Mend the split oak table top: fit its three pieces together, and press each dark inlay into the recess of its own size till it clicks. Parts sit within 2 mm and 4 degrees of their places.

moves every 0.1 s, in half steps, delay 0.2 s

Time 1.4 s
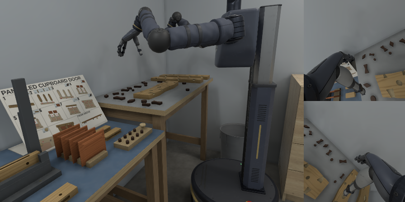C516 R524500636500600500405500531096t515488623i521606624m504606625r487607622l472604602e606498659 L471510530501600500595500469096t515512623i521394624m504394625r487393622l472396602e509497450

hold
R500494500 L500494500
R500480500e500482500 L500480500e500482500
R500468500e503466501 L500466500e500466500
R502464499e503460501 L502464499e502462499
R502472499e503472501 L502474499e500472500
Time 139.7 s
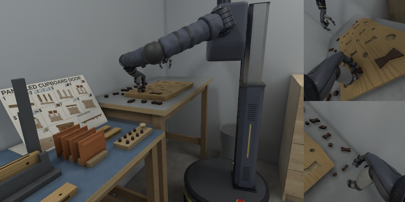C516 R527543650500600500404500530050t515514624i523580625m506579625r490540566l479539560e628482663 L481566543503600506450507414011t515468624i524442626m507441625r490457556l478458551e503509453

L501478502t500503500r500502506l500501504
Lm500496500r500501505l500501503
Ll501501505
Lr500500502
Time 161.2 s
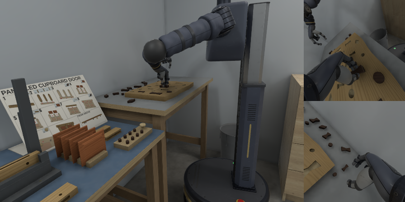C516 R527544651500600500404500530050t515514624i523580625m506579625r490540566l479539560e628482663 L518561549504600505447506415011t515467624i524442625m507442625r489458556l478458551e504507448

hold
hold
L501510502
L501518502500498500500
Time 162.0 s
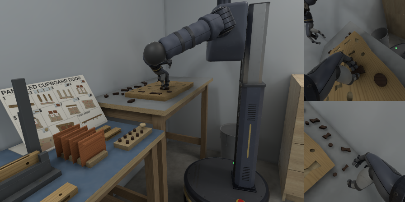C516 R527543650500600500404500530050t515514624i523580625m506579625r490540566l479539560e628482663 L518565550504600505448506415011t515467624i524442625m507442625r489458556l478458551e504510450

L500504500
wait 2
L500502500t500494498i499503499m500503498
Lt500501500i500501500m500501500
L500500500t500502500i500498500m500498500
L500496500t500503500i500497500m500497500
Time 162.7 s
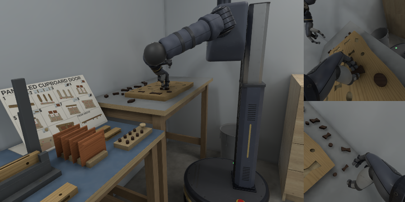C516 R527543650500600500404500530050t515514624i523580625m506579625r490540566l479539560e628482663 L518566550503600505448506415011t515468624i524442625m507442625r489458556l478458551e504510450

L500482500502500499500t500504500i500496500m500496500
L502472506504500499500t500505500i500494500m500493500r500501502l500500501
L507480517506500498500t500502500i500495500r501503503l500502504
L509496525505500497500r500501506l500501504
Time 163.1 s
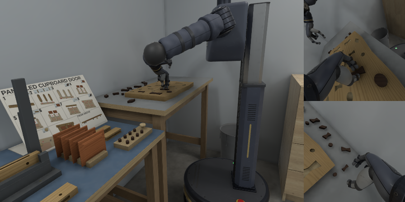C516 R527543650500600500404500530050t515514624i523580625m506579625r490540566l479539560e628482663 L518564551504600506448507415017t515471624i524439625m507439625r489458556l478458551e504509450

L507514517i500498500r500500504l501501505
L502526506m499500500r500500503l500500503
L500530500r500500502
L501528497t500501501r500500502l500500501
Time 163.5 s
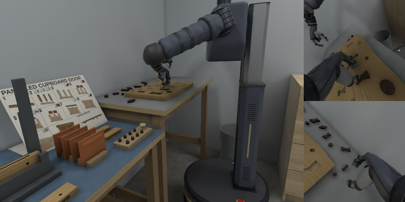C516 R527543651500600500404500530050t515514624i523580625m506579625r490540566l479539560e628482663 L520563555505599509448510415025t515473624i524434625m507433625r490459562l478460556e504511453

L501530497t499501501r500500502l501500501
Lr500500502
Lr500500502
Lt498503502l500501501
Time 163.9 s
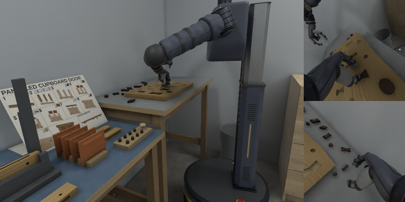C516 R528543650500600500404500530050t515514624i523580625m506579625r490540566l479539560e628482663 L519565554504600509449510415023t516471623i524433625m506433625r490460564l478460558e504512453

L502524499t498510502i500495500m500494500
L502504499t498515502i500491500m500491500e501498494
L497484495501496497500t498518501e498486487
L469476470502476499500t499518501l501500500e508480454
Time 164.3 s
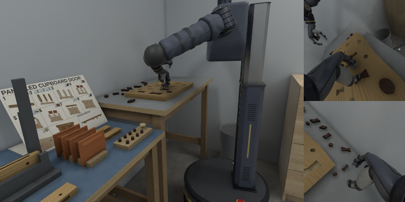C516 R528543650500600500404500530050t515514624i523580625m506579625r490540566l479539560e628482663 L519565554504600508449509415024t516471624i524432625m506432625r490460566l478461559e504511453

L441478446502456499500t500503499e519476423
L429488432500446500500t501496499
L427496433498446501500t501494499
L428500437498446501500
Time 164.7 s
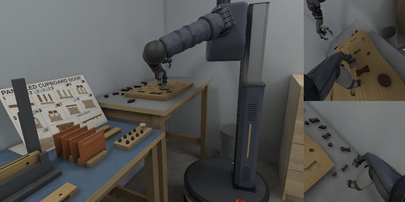C516 R527544651500600500404500530050t515514624i523580625m506579625r490540566l479539560e628482663 L513561549504600509464509407050t514489625i524424625m506424625r490460566l479461559e505507444

L426500438498446501500t500498500
L427500436498446501500
L427500436497446499500
L427500436497446499500
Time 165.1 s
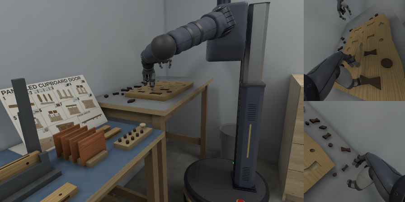C516 R527543651500600500404500530050t515514624i523580625m506579625r490540566l479539560e628482663 L496560534500600508505508400044t515483624i524424625m506424625r490460566l479461559e512503429

L425500437497446499500
L427506436497446499500
L431510438497448499500e513494484
L451518458498464501500
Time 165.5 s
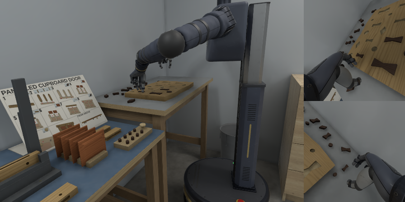C516 R527543650500600500404500530050t515514624i523580625m506579625r490540566l479539560e628482663 L480560520498600506545506411043t515482624i524424625m506424625r490460566l479461559e518501421

L474522479498480501500
L491516494
L497506499
hold
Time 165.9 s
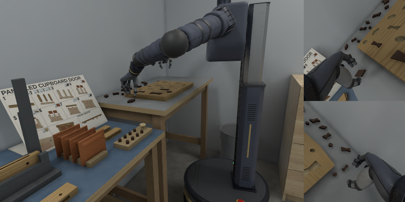C516 R527543650500600500404500530050t515514624i523580625m506579625r490540566l479539560e628482663 L469564510497600504568505427043t515482624i524424625m506424625r490460566l479461559e520502419

hold
L502518499t500496500i500504500m500504500
L500534500t500489500i500512500m500512500
L500534500t500489500
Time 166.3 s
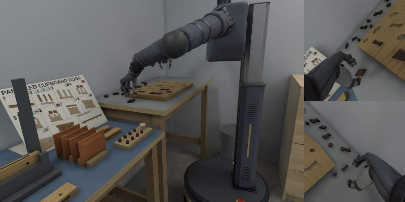C516 R527543650500600500404500530050t515514624i523580625m506579625r490540566l479539560e628482663 L468565510496600503568505427043t515482624i524424625m506424625r490460566l479461559e520502419

L500528500t500498500i500501500m500501500
L500516500t501494499i499502499m500502499r500500498l500500499
Lt500499500i499500500m500501500r500501500l500500501
Lt500497499i500503499m500504499r500500499l501500500
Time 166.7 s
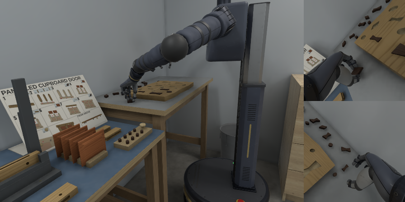C516 R527543650500600500404500530050t515514624i523580625m506579625r490540566l479539560e628482663 L468572510496600503568505427026t515474624i524433625m506433625r490460566l479461559e520505420

Lt500493498i500505499m500505498r500499498l500500498
Lt501489497i500506499m500506498r500500497l501500497
Lr500500497
Lr500500497l501499497
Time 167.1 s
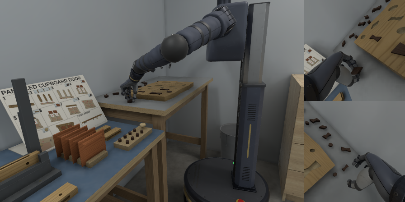C516 R527543650500600500404500530050t515514624i523580625m506579625r490540566l479539560e628482663 L468572510496600503568505427021t515471624i524435625m506435625r490460564l479461558e520505420

Li499505499r500500497
L500496500t501490498m500506499r500500497l500500498
L500480500i499506499r500499497l500500498
L504460502
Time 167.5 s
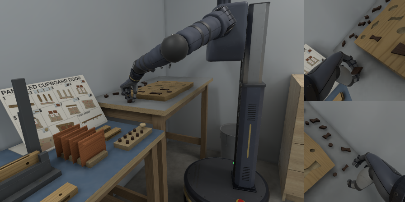C516 R527543650500600500404500530050t515514624i523580625m506579625r490540566l479539560e628482663 L468572510496600503568505427020t515471624i524436625m506436625r490460560l479460555e520505420

L518448520500498500500t501489497m500506497r500499498l500499498
L532448541500494500500
L545466561500492500500
L555486574500490500500t501488497m500505498r499499499l500499499e472522542
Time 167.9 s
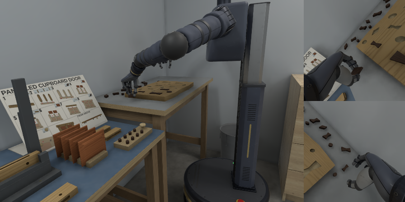C516 R527543650500600500404500530050t515514624i523580625m506579625r490540566l479539560e628482663 L471563512496600503569505428020t515471624i524436625m506437625r490459558l479459552e520503419

L560496578502490499500
L560498578500490500500
L560500578500490500500r500499499
L559500576500490500500
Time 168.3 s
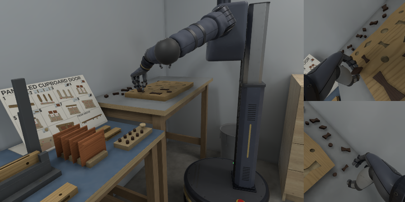C516 R527543650500600500404500530050t515514624i523580625m506579625r490540566l479539560e628481663 L483560528496600503574505433020t515471624i524436625m507436625r490458557l478458551e515507428

L559500576500490500500e477538585
L560500578500490500500e479536592
L560500578500490500500e486536600
L562502576500490500500e493534603
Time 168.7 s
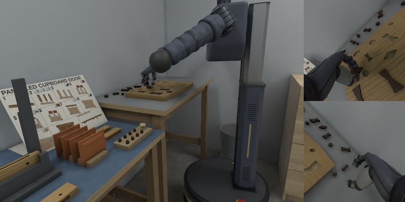C516 R527543650500600500404500530050t515514624i523580625m506579625r490540566l479539560e628482663 L496560545496600503579505439020t515471624i524436625m507436625r490457556l478458551e509517445

L559500576500490500500e501530604
L557502573500490500500e508528600
L542506554
L525510531500496500500
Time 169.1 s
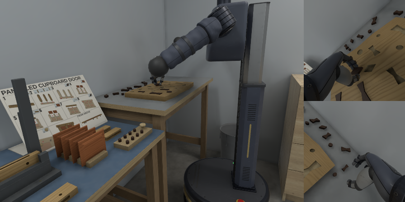C516 R527543650500600500404500530050t515514624i523580625m506579625r490540566l479539560e628482663 L510560562496600503584505446020t515471624i524436625m507436625r490457556l478458551e508524468

L510508512
hold
hold
hold
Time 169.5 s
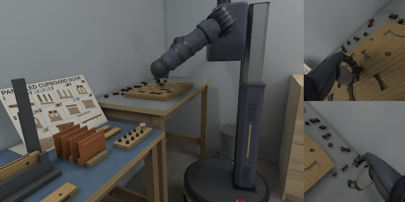C516 R527543650500600500404500530050t515514624i523580625m506579625r490540566l479539560e628482663 L515562569496600502586505448020t515471624i524436625m507436625r490457556l478458551e510528479

L501510497
L501520494
L499518496
L499512498
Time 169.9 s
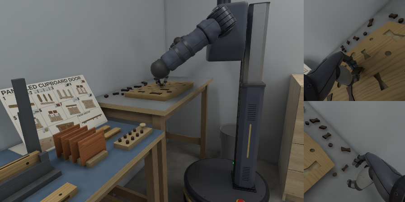C516 R527543651500600500404500530050t515514624i523580625m506579625r490540566l479539560e628482663 L515563568496600502585505448020t515471624i524436625m507436625r490457556l478458551e510528479

L500508500
L500506500
hold
L500504500500498500500
